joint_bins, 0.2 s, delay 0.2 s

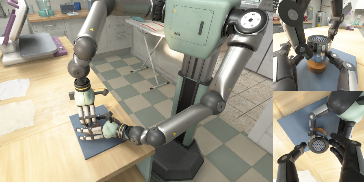R joints 103 12 -126 64 -65 25 87, 655 -147 100, 0 -1 -100, 55 84 -1, 67, tips 0 -44 145, 23 41 147, 0 41 147, -23 41 147. L joints 36 4 -32 53 -48 14 98, 652 -140 58, 30 -95 -11, -95 -30 -1, 43, tips 0 31 145, 23 -77 145, 0 -30 146, -23 -79 144. Torso joints 828. Base. Camera 911 363 619, -60 -54 -59, -67 74 1

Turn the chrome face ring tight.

129 128 127 129 129 128 45 134 128 128 128 128 128 128 128 128 128 128 128 128 128 128 128 129 128 128 128 58 128 128 128 128 128 128 128 128 128 128 128 128 127 128 128 128
